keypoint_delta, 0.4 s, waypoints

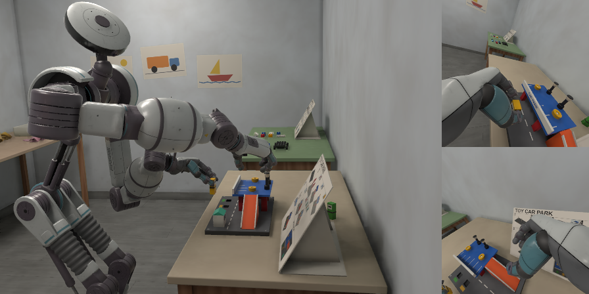R 89 348 1407, -6 74 67, 100 0 10, 50, tips 21 23 153, 30 93 154, 6 93 154. L -56 473 1686, 78 61 -14, -19 0 -98, 23, tips 21 -33 153, 30 -76 155, 5 -78 154. Base. Camera 601, -1 20 98, 100 4 0

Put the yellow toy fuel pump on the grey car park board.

R500500500t500500500i500500500m500499501 L541547502506500524498500496t502482495i500512496m500505498 B500500500
